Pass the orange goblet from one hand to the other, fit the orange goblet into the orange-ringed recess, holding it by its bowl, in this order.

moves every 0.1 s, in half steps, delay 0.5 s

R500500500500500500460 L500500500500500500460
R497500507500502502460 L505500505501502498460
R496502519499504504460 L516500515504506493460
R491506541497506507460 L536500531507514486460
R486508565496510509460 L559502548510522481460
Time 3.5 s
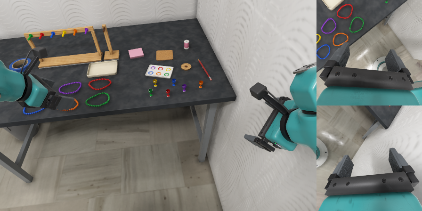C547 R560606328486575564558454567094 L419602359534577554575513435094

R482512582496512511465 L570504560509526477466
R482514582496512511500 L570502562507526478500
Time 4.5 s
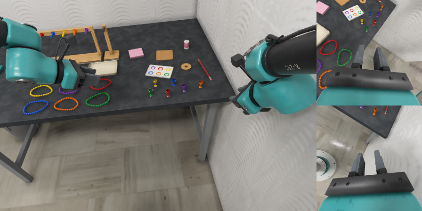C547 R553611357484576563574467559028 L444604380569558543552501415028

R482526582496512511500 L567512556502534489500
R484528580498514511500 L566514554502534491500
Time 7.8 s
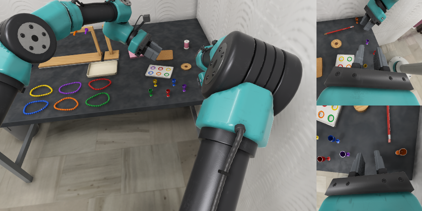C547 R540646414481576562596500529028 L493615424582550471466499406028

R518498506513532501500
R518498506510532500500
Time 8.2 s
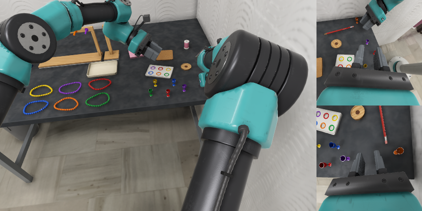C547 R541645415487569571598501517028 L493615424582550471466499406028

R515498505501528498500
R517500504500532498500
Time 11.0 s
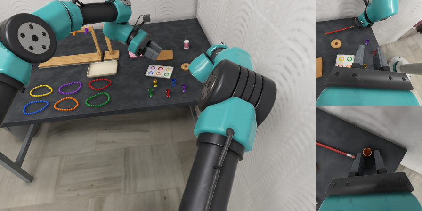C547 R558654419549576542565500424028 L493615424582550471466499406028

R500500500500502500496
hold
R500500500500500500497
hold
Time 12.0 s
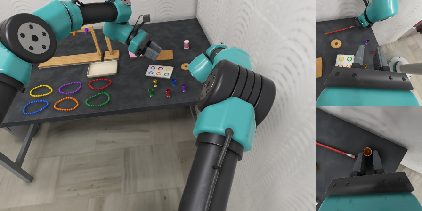C547 R558654419550576541564500423018 L493615424582550471466499406028

R500500500500500500509
hold
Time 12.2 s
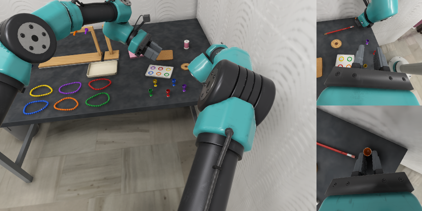C547 R558654419550576541564500423017 L493615424582550471466499406028

hold
hold
hold
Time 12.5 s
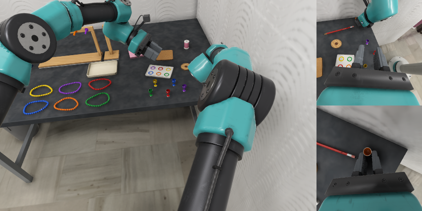C547 R558654419550576541564500423017 L493615424582550471466499406028

R500496500
R500492500500498500500
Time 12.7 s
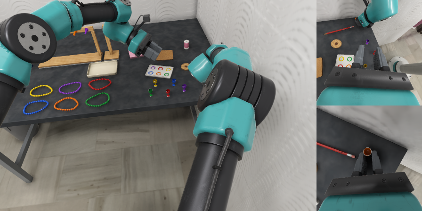C547 R558654419550576541564500423017 L493615424582550471466499406028

R498484500501494498500
R496478501505490497500
R495470503511482493500
R491468504512472491500
R486468503513468493500
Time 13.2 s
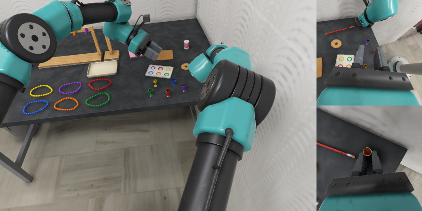C547 R558654419550576541564500423017 L493615424582550471466499406028

R482470502513466493500
R478472503513466493500
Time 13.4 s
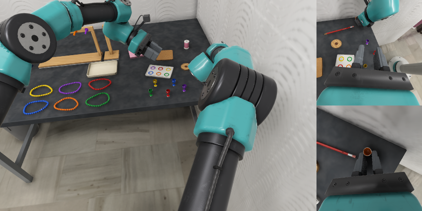C547 R558652419549576542565500424017 L493615424582550471466499406028

R474474504511466495500
R474474502510466498500
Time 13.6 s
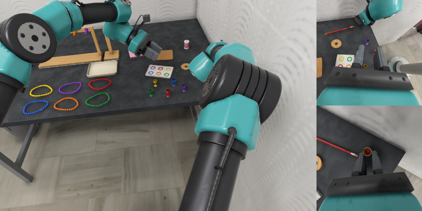C547 R557649419548573548570501429017 L493615424582550471466499406028

R472476503510464498500
R470480503510464498500
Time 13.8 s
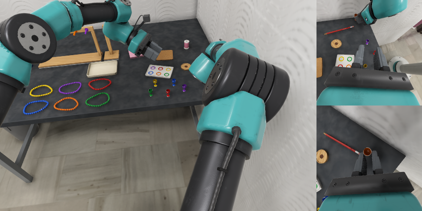C547 R556646420544569557578502438017 L493615424582550471466499406028

R467482501510464498500
R467480501510464498500
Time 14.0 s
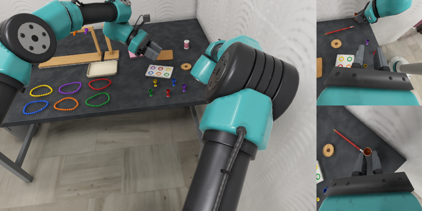C547 R554643420539566564584502446017 L493615424582550471466499406028

R465484500508464498500
R465488500506464499500
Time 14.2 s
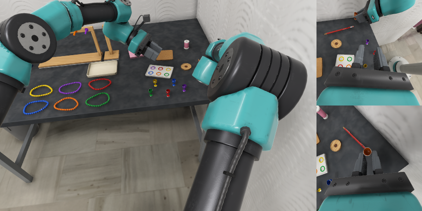C547 R550640420529562573592503460017 L493615424582550471466499406028

R463488500503462497500
R463488500503464497500
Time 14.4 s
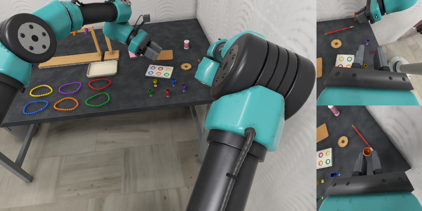C547 R547638420519559578596504473017 L493615424582550471466499406028

R465490500503464497500 L502500500
R465490498501464498500 L502502500
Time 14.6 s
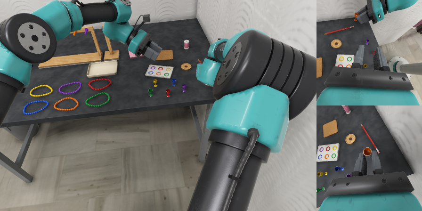C547 R543635421509556582599504487017 L493615424582550471466499406028

R463492499500462498500 L503504497
R463494499499462496500 L503504497
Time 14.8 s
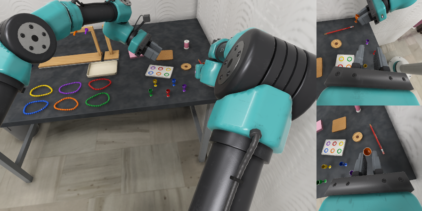C547 R540634421497554584600503501017 L493615424582550471466499406028

R462496497499464496500 L505504497
R462494497497464495500 L507506494
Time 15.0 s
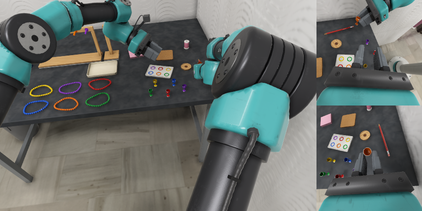C547 R535633420486554583599502515017 L493615424582550471466499406028

R462496497496462493500 L509508494
R464498496494464493500 L507508494502502500500
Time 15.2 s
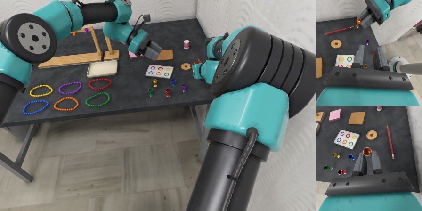C547 R532632420476553581596501528017 L493615424582550471466499406028

R464498496494464491500 L509510494
R464498496491466490500 L509510494500500500500
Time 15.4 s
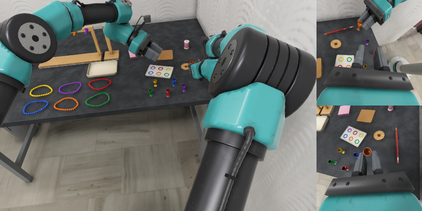C547 R528631420465554577591500542017 L493616423582550471466499406028

R464500496491466490500 L509510494
R466500496491466488500 L509508494
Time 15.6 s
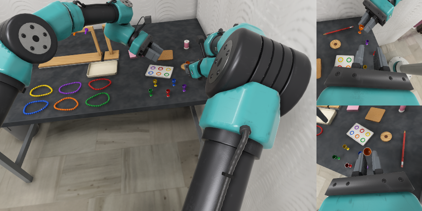C547 R523630419456555571584498554017 L494616423582550471466499406028

R466502496489466486500 L510508491
R470502495489468486500 L510508491
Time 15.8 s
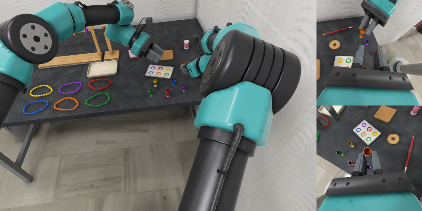C547 R520630419448558563576497565017 L495617422581550470466500406028

R476504493488470484500 L509508494
R481502496489478488500 L507508496
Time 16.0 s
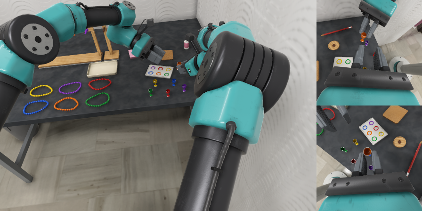C547 R516630418443562554566497575017 L496618421581550470466500406028

R489502498494488493500 L503504497500502500500
R496502499497494497500
